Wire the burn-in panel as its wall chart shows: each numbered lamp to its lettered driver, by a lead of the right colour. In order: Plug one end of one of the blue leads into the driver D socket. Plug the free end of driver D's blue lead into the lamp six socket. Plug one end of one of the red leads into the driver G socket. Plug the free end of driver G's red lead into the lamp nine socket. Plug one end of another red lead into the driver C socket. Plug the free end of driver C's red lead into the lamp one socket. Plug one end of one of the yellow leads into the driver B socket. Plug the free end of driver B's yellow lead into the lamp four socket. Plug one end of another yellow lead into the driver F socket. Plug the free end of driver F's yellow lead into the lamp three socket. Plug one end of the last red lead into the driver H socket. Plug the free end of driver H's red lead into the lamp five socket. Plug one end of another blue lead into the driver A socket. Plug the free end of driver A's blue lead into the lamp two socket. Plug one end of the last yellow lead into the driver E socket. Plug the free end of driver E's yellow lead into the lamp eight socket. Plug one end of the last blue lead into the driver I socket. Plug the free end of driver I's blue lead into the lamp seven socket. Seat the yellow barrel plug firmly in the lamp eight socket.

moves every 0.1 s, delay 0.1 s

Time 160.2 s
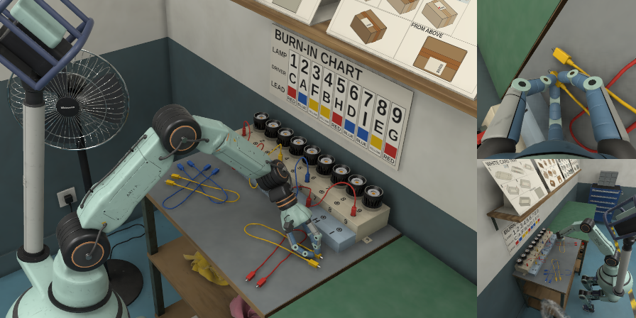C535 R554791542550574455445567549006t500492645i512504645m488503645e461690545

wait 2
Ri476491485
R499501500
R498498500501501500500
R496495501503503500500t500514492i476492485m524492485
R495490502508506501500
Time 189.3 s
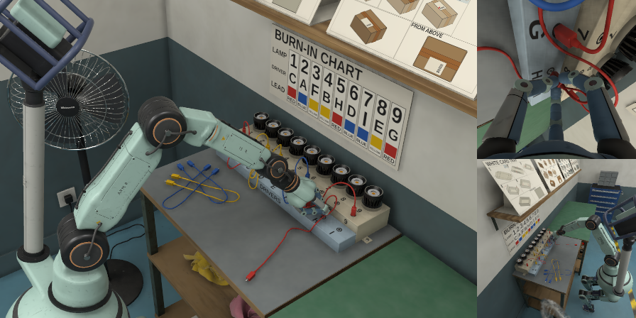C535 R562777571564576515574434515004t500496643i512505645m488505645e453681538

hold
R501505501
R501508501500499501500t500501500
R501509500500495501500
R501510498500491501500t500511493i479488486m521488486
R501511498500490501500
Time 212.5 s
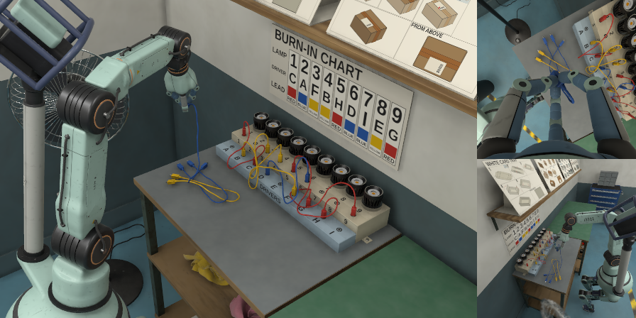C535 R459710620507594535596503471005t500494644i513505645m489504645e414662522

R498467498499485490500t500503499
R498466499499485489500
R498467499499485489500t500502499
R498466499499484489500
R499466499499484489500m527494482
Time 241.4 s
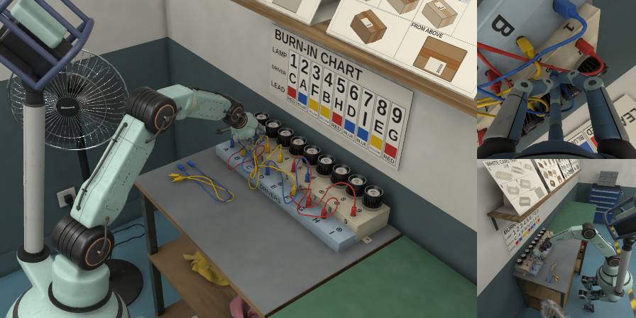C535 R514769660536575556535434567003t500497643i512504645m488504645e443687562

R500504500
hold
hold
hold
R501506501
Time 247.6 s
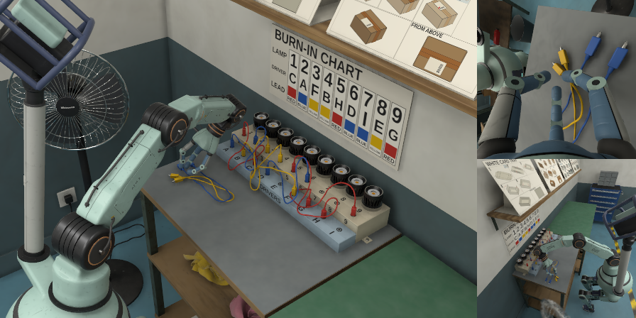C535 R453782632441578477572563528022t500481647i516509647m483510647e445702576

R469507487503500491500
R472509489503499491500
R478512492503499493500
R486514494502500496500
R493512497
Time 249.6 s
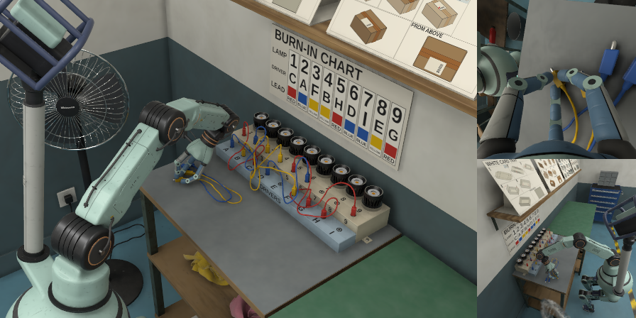C535 R451791631441577477572564529013t500487647i515502646m485506646e447706579

Rt500505500
Rt500501499i498505500m501502500
Rt500507496i489500496m510497496
hold
Rm510497496
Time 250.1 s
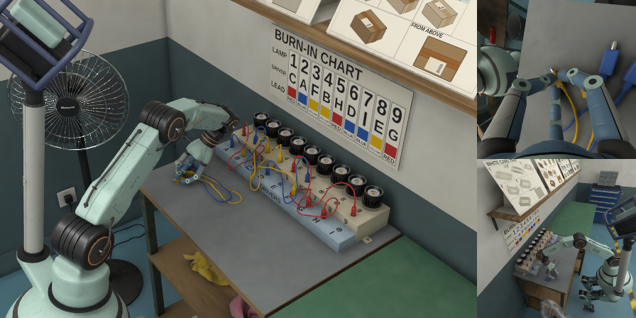C535 R451791631441577477571564529009t500491646i514501645m486506646e447706579

Rt500507496i489500496m511496495
Rt500508496i488500495
Ri487499495m512495494
Rt500506497i490498496m510496495
Rt500502499i496500499m503499499
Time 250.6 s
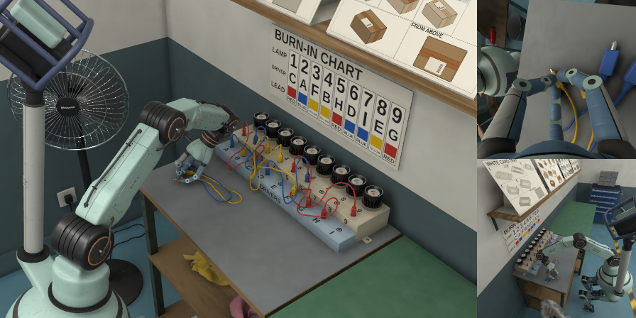C535 R451791631441577477571564529008t500492645i513501645m487505646e447706579

Rt500499500i501501500m499501500
Rt500496500i503502500m497502500
Rt500496500i503503500m497502500
hold
Rm497503501
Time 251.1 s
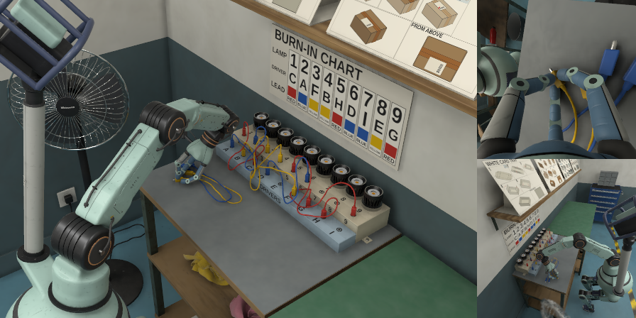C535 R451791631441577476571564528013t500488645i516501645m485505645e447707579

Rt500499500i501503500
R501500500t500499500i501504500m496504501
R505495501500500501500i501504501m496504502
R509489503m496504502
R512484505499500502500i501502501m501500501
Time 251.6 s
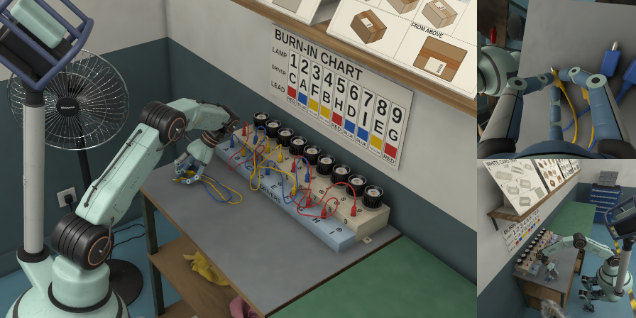C535 R452790632440577477571564529018t500487645i517504645m482508646e448707579

R514481506t500497501i499501501m503499500
R513483505499500502500i498502501
R510487504t500497501i498502501m502500500
R505493502t500498500i499502500
Ri499502500m500501500
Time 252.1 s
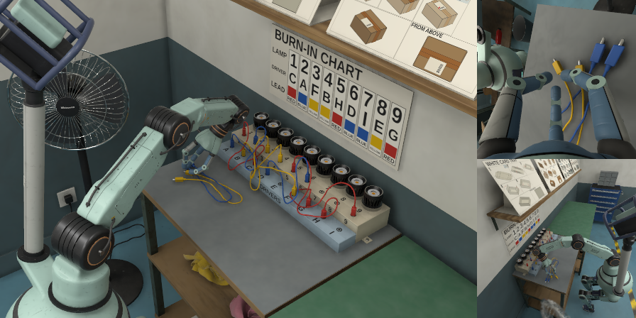C535 R458781634438575475569566528018t500484646i516507646m484508646e450712580

R500500500t500499500
hold
hold
hold
R489501498500504498500t500498500i502501500m499501500
R478502496501509495500
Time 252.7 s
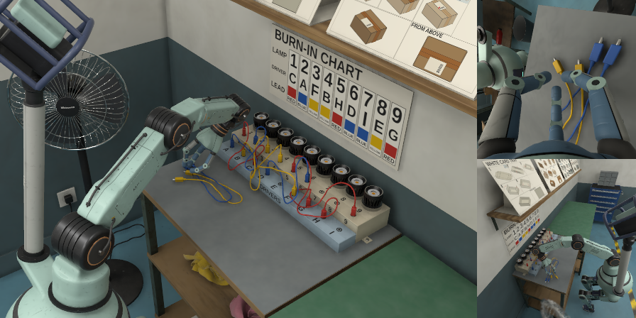C535 R457782634438575477571566526020t500482646i515509646m484509646e449709579

R470502494501512492500
R467503493502514491500
R468506493502515491500
R471509494502514491500
R478512496501510494500
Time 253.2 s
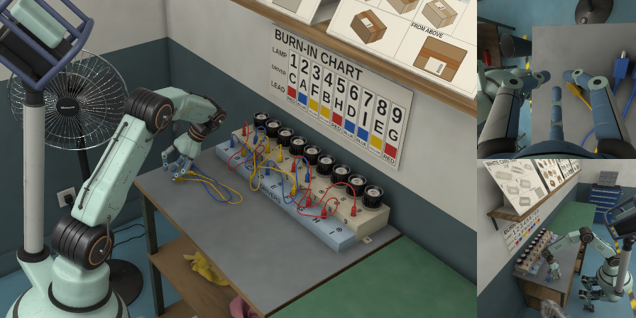C535 R440785631447585494584553508023t500480646i517510646m483510646e438689568

R485514497501506496500
R492513499501503498500
R498509500
R506505500500500502500
R512502501500500503500
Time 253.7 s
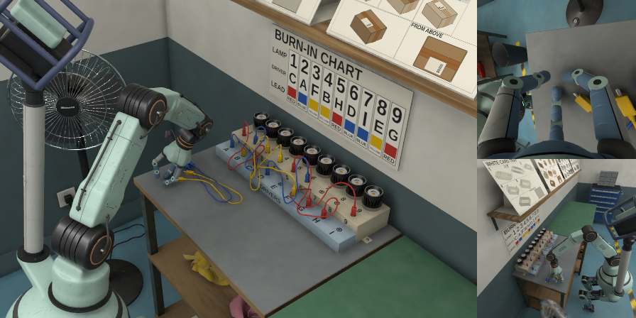C535 R437790631449586498586551504022t500480646i517508646m484509646e437688568

R516501501500500504500
R516501501499500505500i500502501m499502501
R517501501499500506500
R516501500500500506500
R517501500500500506500i501503501
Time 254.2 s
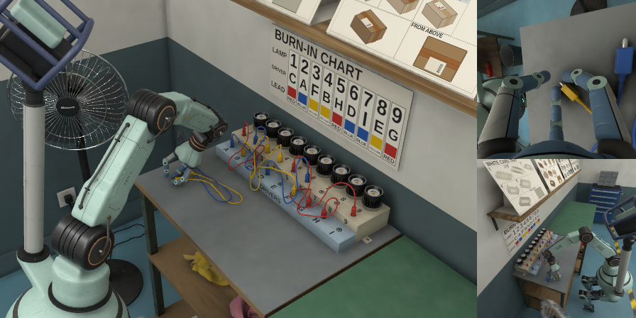C535 R445790631441581497581559503022t500480646i516508646m483508646e443693570

R516501501500500505500m499503501
R516501501500500504500i501503501
R513501500500500504500i500502501m500502501
R507503500t500505498i494497497m507497497
R500505500t500511495i486493492m514492492
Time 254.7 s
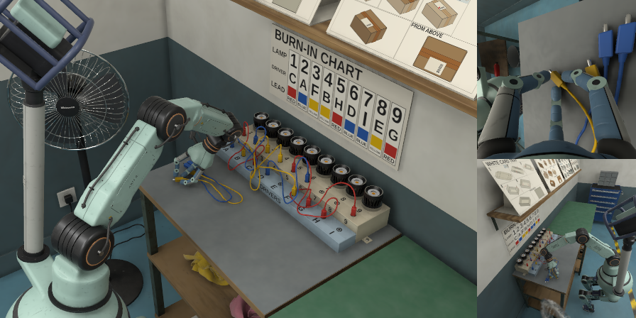C535 R452791631436576498576565503019t500482646i514507646m485508646e448699571

Rt500516492i481490488m520490488
Rt500511495i484493491m516492491
Rt500491505i504506503m497506503
Rt500496503i496502500m505501500
Rt500504498i486496493m514496493
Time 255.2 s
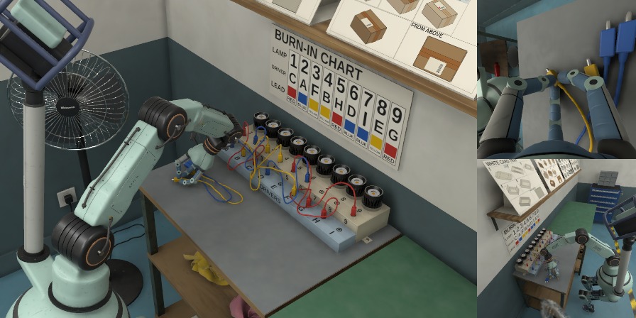C535 R451791631435576497576565503012t500486645i513505645m487505645e448699572

Rt500514492i479491487m521491487
hold
Rt500508495i480492487
Rt500507496m521493487
Ri479493487
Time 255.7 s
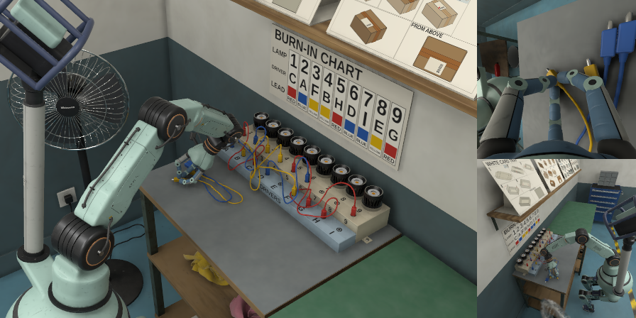C535 R451791631435576497576565503006t500492641i512503644m488503644e448699572

Rt500506497
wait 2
Rt500503498i489497494m511497494
Rt500500499i499500500m501500500
R500499501t500498500i502501500m499501500
R500496501i501501500m499501500
R499495500
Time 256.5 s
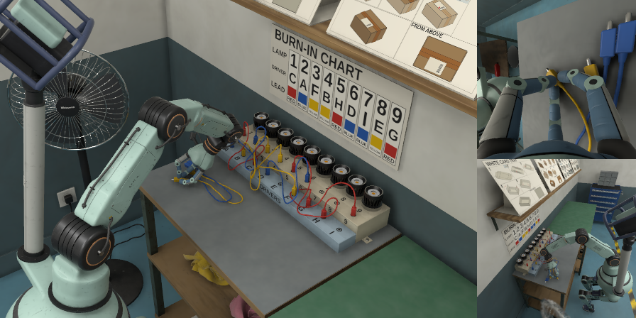C535 R451791631435576497576565503010t500491641i514503645m486504645e448699572

R498497500
R497501500t500492505i499504501m501504501
R498504500t500495503i494501498m506501498
R500505500t500501500i489497495m512497495
Rt500497502i502503502m498503502
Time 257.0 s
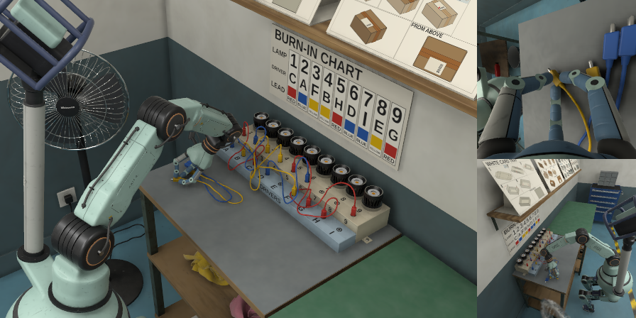C535 R451791631435576497576565503012t500486644i513505644m487505645e448699572

Ri504505503m497505503
Rt500500502m497505502
Rt500503501i502504502m498504502
Rt500504500i502504501m499504501
Rt500505500
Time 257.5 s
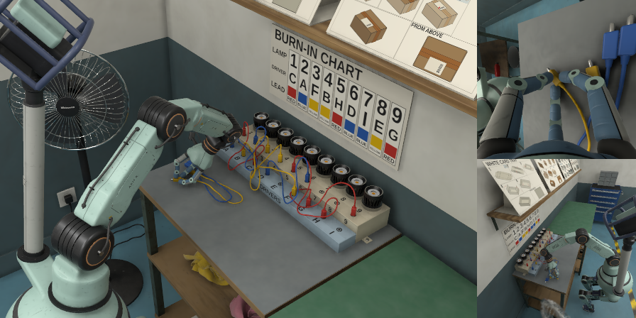C535 R451791631435576498576565503013t500487647i514505645m486505646e448699572

Rt500505500
Rt500503500
Rt500506497i492498497m508498497
Rt500504497i493499498m507498498
Rt500505497i493498498m508498497
Ri493498498
Rt500506497i492498497m509498496
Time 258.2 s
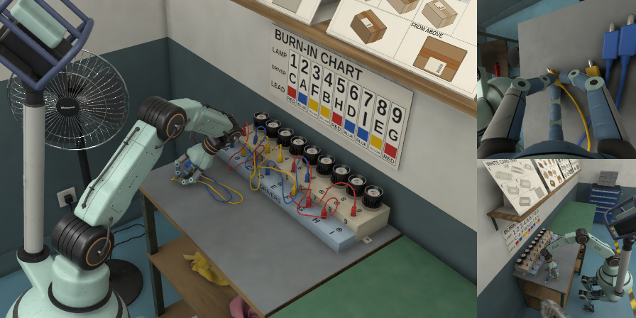C535 R451791631435576497576565503009t500490646i513505645m487505645e448699572

Rt500507497i491497496m510497496
Rt500507496i490497495m511496495
Rt500506497i492497496m509497496
Rt500502499i497499499m503499499
Rt500498500i501501500m499501500
Rt500496500i503502500m497502500
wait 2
R500500500t500497501i503503501m496503501
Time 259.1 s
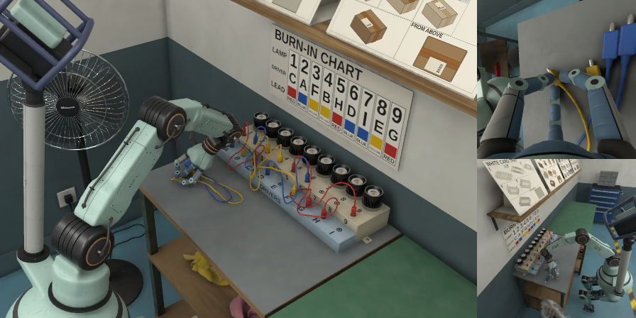C535 R451791631435576498576565503013t500487646i515505645m486505645e448699572

R500498500t500498500i504504501m496504501
R500496500i504504501m496504501
R498496500i503503501
R497499500t500498501i501503502m500503501
R498503500t500502499i495499499m506499498
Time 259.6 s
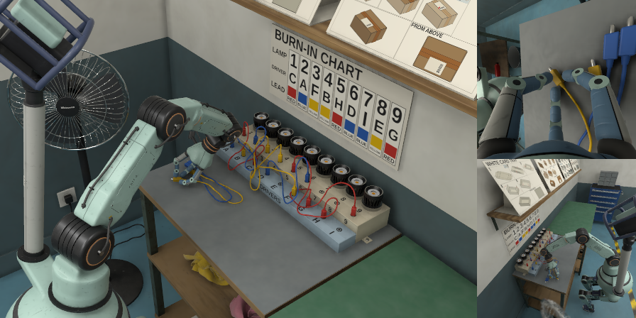C535 R450790631436576497576565503022t500485646i519509646m481509646e447698571

R500505500t500498501i497499501m503500501
Rt500504498i493498497m506497497
R500503500t500497501i500502502m500502502
Rt500503501i497501502m502501502
Ri502504502m497504502
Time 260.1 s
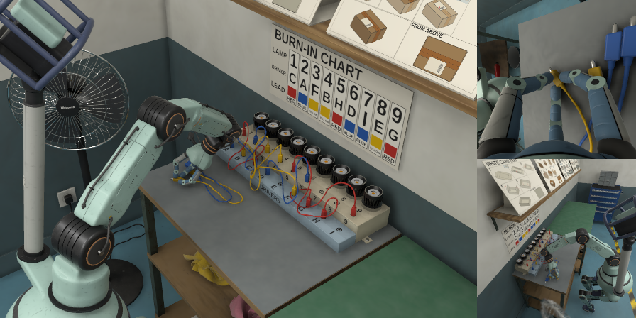C535 R450791631436576498576565503015t500485646i514506645m486506645e448699572

Rt500504500
Rt500505500m497504501
Rt500505500
Rt500502499i498501500m502501500
Rt500506496i491497497m508497497
Rt500504497i494498498m506498498
Rt500505498i493498498m506498498
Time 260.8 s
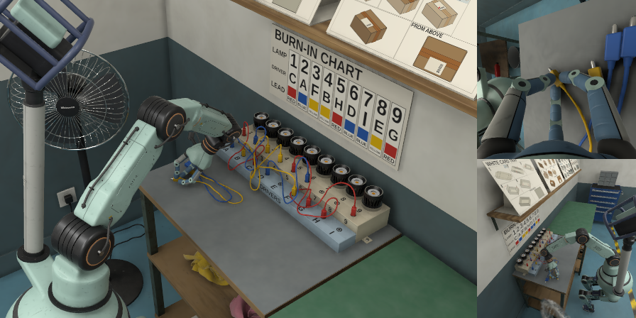C535 R450791631435576498576565503009t500490646i513505645m487506645e448699572

Rt500506497i492498497m507498497
Rt500507497i491497496m508497497
Rt500508496i490497495m510497496
Ri489496495m511496495
R500501499t500509495i488496494
R500496499t500510495i487495493m512495494
R500490499500499498500i486494492m513495493
R501483499502497494500i484493491m515494492
R501477498505495490500i483493490m517494491
R503471496506493488500t500506496i481493489m518493489
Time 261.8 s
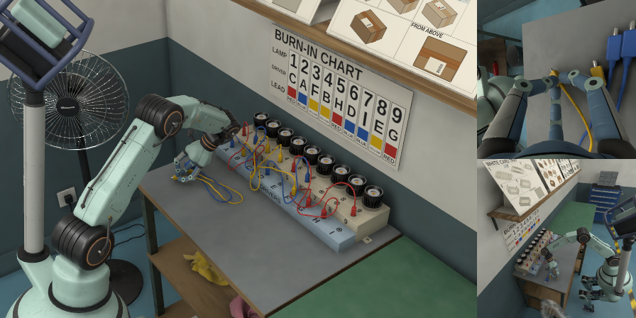C535 R450786631440580498580560507006t500495644i512505645m487505645e444693568

R504467494507492486500t500507496i480493488m519493489
R505465493507492485500i479492487m520493488
R506463492507492485500t500508495i478492486m521492487
R507463491507491485500t500509495i477492485m522492486
R507463491507491485500i476491485m523492486
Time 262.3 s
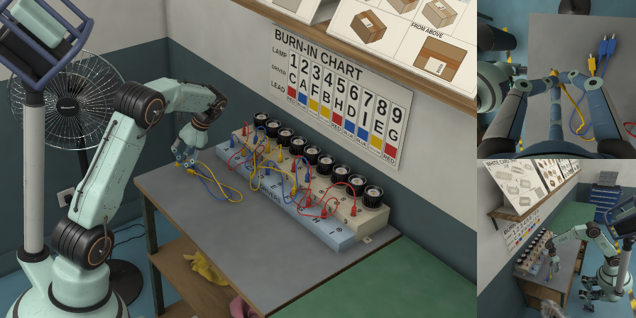C535 R454768627463593502590535526005t500495643i512505645m488505645e433677555

R507462491507492485500i476491484m523492485
R507463491506492485500i475491484m524492485
R507462491506492485500
R507462491507492485500i475492484
R506462491507492485500
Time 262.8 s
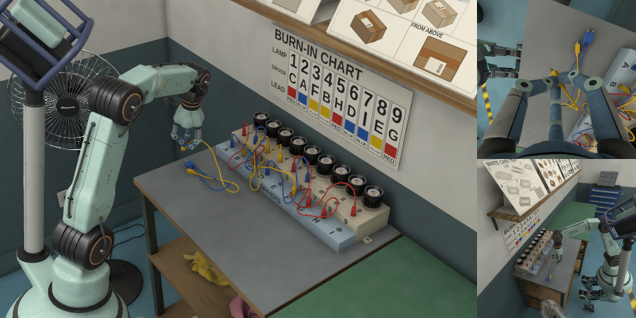C535 R458747623490599512590504542004t500496643i512505645m488505645e423667539

R506464492507492486500m524492484
R505463493507492486500t500508496
R504463493507492485500i474492483m525493484
R504463494507492485500t500507496
R504462495507492485500
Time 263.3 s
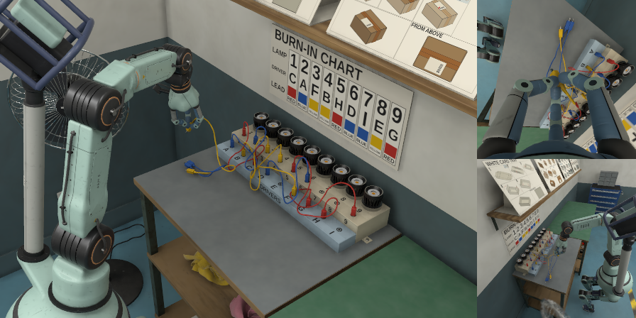C535 R462727619514596526580474554004t500496644i512505645m488506645e414662523

R503463496507492485500i474493483
R502463496507492485500
R501466497507492485500t500506497
R500470498507492486500
R500476499506493488500t500505497
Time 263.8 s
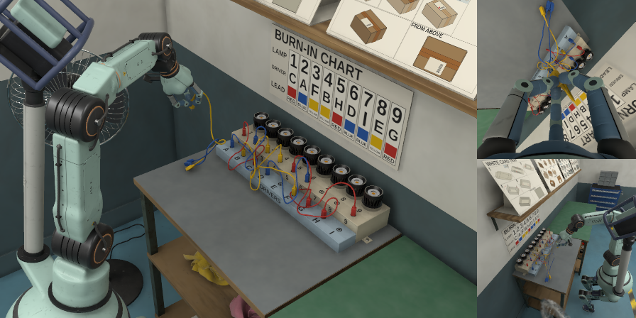C535 R464707617534584541560446559004t500496644i512505645m488506645e409661509

R500481499504495491500m526493483
R500490500502498495500
hold
Ri474494483
Rt500504498
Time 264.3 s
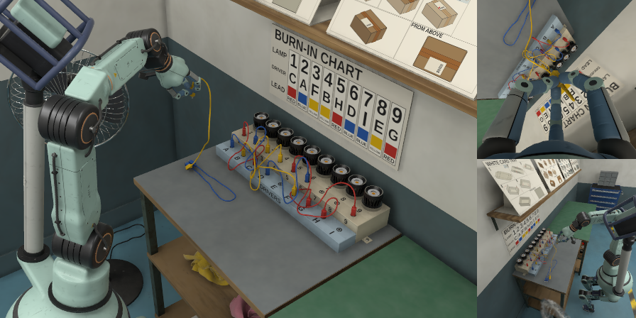C535 R464700617541578548550437559004t500496644i512505645m488506645e409661506

Rm526494483
hold
hold
Rt500503499i473494483
hold
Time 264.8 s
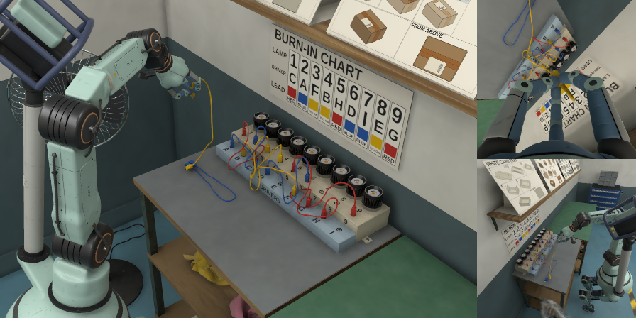C535 R464700617541578548550437559005t500496644i512505645m488506645e409661506

hold
hold
hold
R494495496500498501500i473494482
R487489491499497501500t500502499
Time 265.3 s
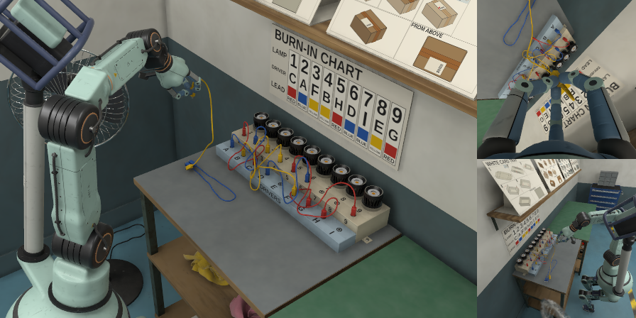C535 R463700617541578548550437560005t500496644i512505645m488506645e408661505

R481482486498497501500
R477476484498496502500
R476473484498495502500
R478471485498495502500i472495482
R483475488498496502500
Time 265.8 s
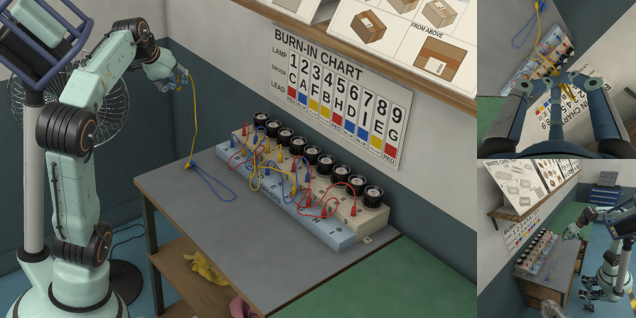C535 R452688609535580549547440565005t500495644i512505645m488506645e410662497

R490482492498497501500m526495483
R503496497
R515509500
R525519502500500501500
R531524502
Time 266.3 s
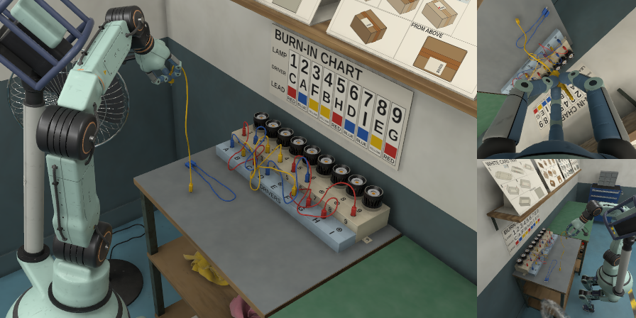C535 R453685606532582548545442568005t500495644i512506645m488506645e407662498

R535529502
R537532502
R537534502
R537534502
R536534502501501499500
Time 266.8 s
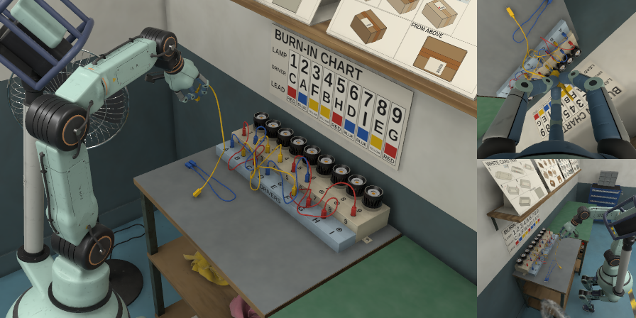C535 R472702608531582548546442568005t500495644i512506645m488506645e403661508

R536536502
R534536502501500499500
R533535502
R533536501501500499500
R533536502
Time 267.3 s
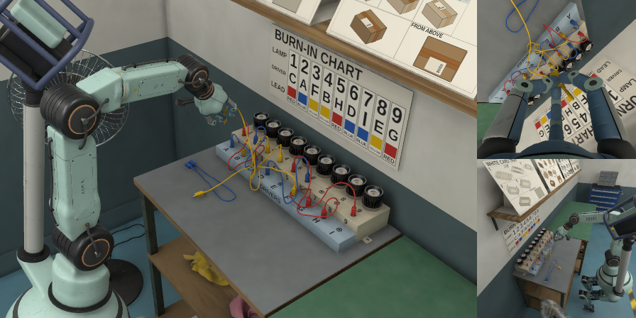C535 R492721609532581550545441567005t500495644i512506645m488506644e409661520

R533537502501501498500
R532538502
R531538502501500499500
R531539502
R531539502501500499500
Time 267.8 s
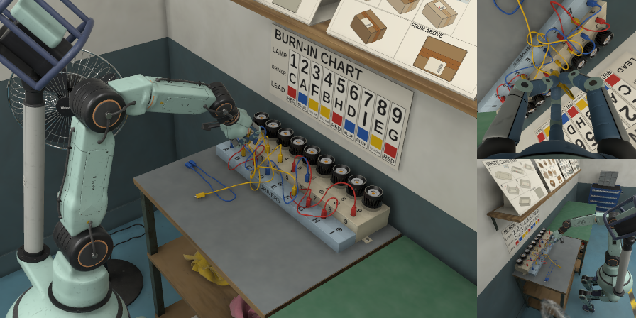C535 R510742610533580551545439566005t500495644i512506645m488506644e424665531

R530538502
R529539502501500499500
R529539502
R526536502501501499500
R520530501501501499500
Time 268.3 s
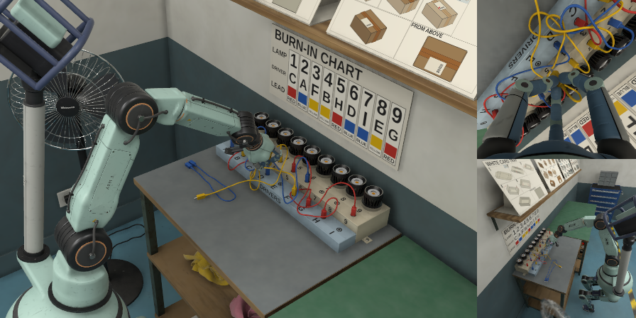C535 R526763611534579552544438565005t500495644i512506645m488506644e440674540

R515523501501500499500
R511517501501500499500
R506509500
R502503500
R500500500
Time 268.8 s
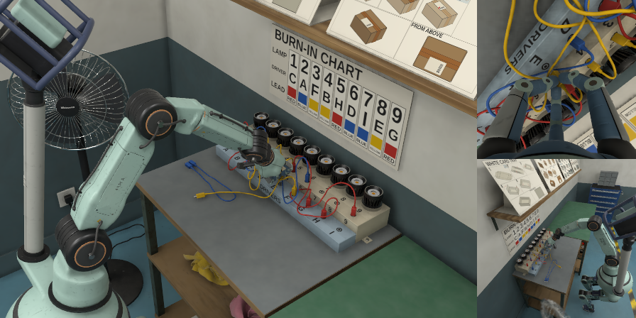C535 R533773612535577553544437564005t500495644i512506645m488506644e446678543

hold
hold
hold
hold
R499503498499500496500
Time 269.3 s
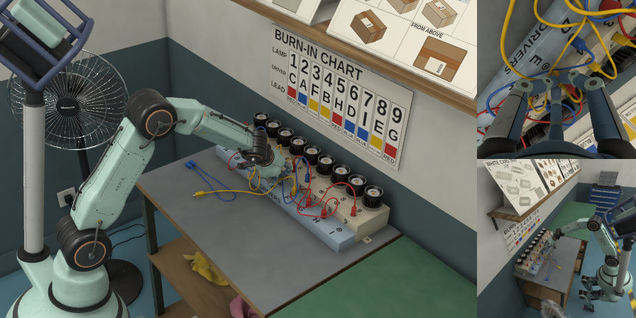C535 R533773612535577553544437564005t500495644i512506645m488506644e446678543

R497505497499500492500
R497506497499500494500
R499506498
R501506500
R500505500
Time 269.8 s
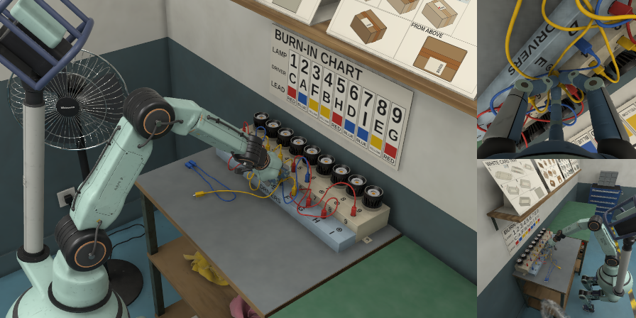C535 R532775611541575552539434565005t500495644i512506645m488506644e445678543

R500503500
R500502500
R500502500
Rt500513492i478489486m521489487
Rt500513491
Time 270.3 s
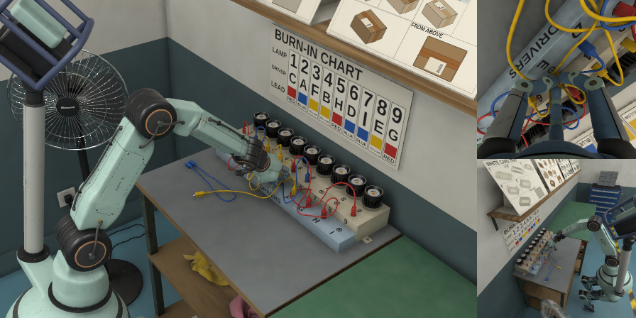C535 R532777611541575552539434565005t500496644i512505645m488506644e446678543

hold
hold
R501503501t500511493
R502506502500499500500
R503509501500493500500
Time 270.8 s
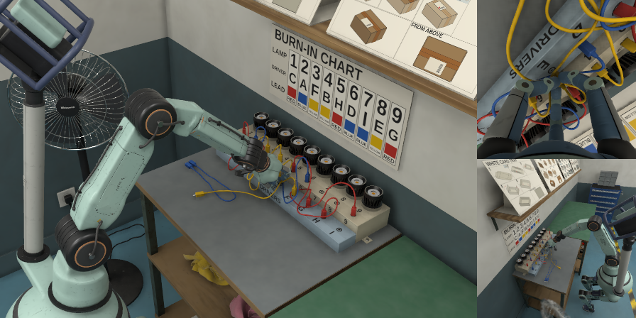C535 R532777611541575552538434565003t500498642i512505645m488506645e446679543

R503511500500487501500
R504511499500485501500
R504511500499485500500
R503510501499490500500
R502506501
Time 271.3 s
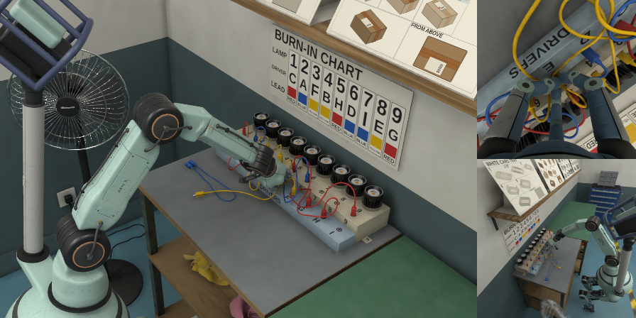C535 R533779610528575560523434572003t500500641i512507645m488506645e452682543

R501502502
R501498502
hold
R501499501
hold
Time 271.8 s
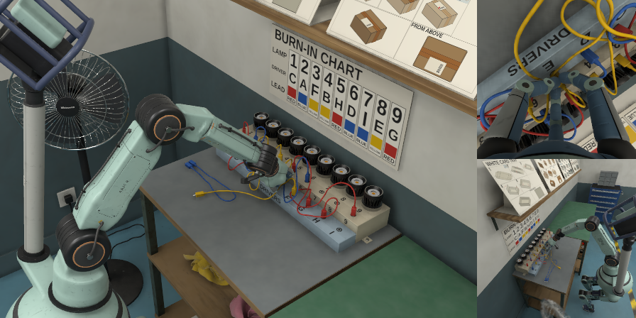C535 R533779611527576560522435572003t500498642i512506645m488505645e451682543

hold
Rt500508495i480490487m519491488
Rt500499500i489495494m511496495
Rt500488503i499501500m500502500
Rt500485504i503504501m497504502
Rt500485504i503505501m497505502
Rt500489503i503505501m497505502
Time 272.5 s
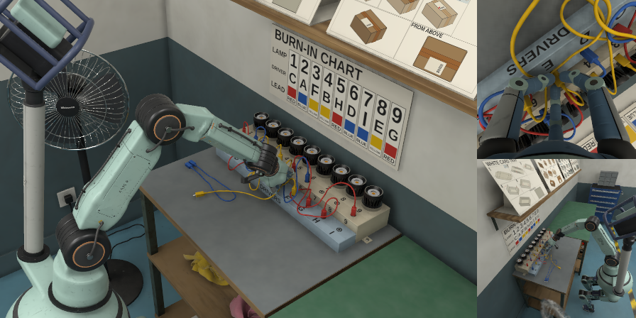C535 R533778611527575560522435572017t500485646i515508646m485507646e451682543

Rt500492502i501502501m499503501
Rm500501500
R500499499t500493502i499499500m500499500
R499496498
R497492498499501502500
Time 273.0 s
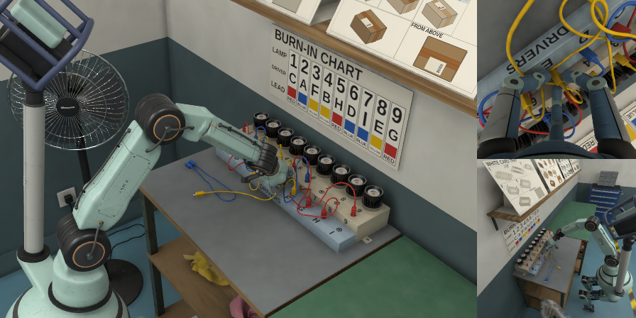C535 R533777611527575560522435572022t500479647i516509647m484509647e451681542

R496489498496503505500t500497501
R494486498493506509500t500501500
R491485498492508511500t500504499
R488485498490509512500t500505499
R484485499489509513500
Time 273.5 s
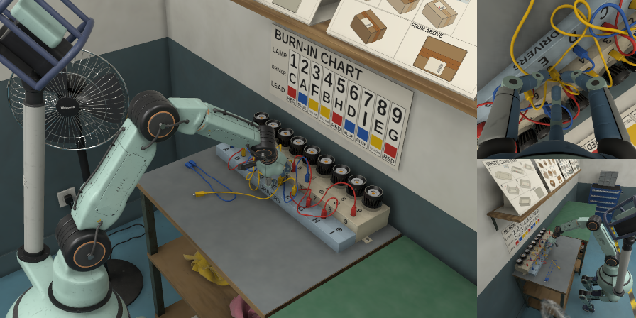C535 R528770609520586547540449576022t500480647i515509647m484509647e447679542

R480487500489510513500
R477489501490510513500
R475492502490510513500
R474495502490510513500
R473498503490509514500
